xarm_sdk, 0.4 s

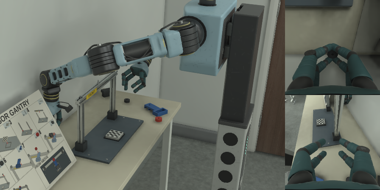R 393 -120 128, 14 81 -57, 98 -17 0, 32, tips 19 -24 131, 19 24 131, -19 24 131, -19 -24 131. L 569 280 63, 6 0 -100, 0 100 0, 0, tips 20 2 130, 19 -5 130, -19 -6 130, -19 6 130. Base. Camera -283 1666 924, 30 -87 -40, -94 -34 4
right.set_servo_cartesian([392.6, -119.7, 128.5, -179.9, -55.2, 79.9])
right.set_gripper_position(241)
right.move_thumb(18.9, -23.7, 130.6)
right.move_index(18.6, 24.1, 130.9)
right.move_middle(-18.6, 24.1, 130.9)
right.move_ring(-18.6, -24.2, 130.9)
left.set_servo_cartesian([569.1, 279.9, 62.8, 179.8, 3.4, 179.7])
left.set_gripper_position(0)
left.move_thumb(19.6, 1.6, 129.8)
left.move_index(18.6, -5.2, 129.8)
left.move_middle(-18.6, -6.0, 130.2)
left.move_ring(-18.6, 6.1, 129.8)
base.move(0.0, 0.0, 0.0)

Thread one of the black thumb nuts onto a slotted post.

right.set_servo_cartesian([392.5, -119.7, 128.5, -180.0, -55.2, 79.9])
right.set_gripper_position(244)
right.move_thumb(18.9, -23.2, 130.6)
right.move_index(18.6, 24.5, 131.0)
right.move_middle(-18.6, 24.5, 131.0)
right.move_ring(-18.6, -24.3, 130.9)
left.set_servo_cartesian([549.7, 277.9, 181.2, 179.9, 3.1, 179.7])
left.move_thumb(19.0, -4.2, 126.9)
left.move_index(18.6, 4.9, 124.8)
left.move_middle(-18.6, 4.9, 124.9)
left.move_ring(-18.6, -4.8, 124.5)
base.move(-0.1, 0.1, 0.0)
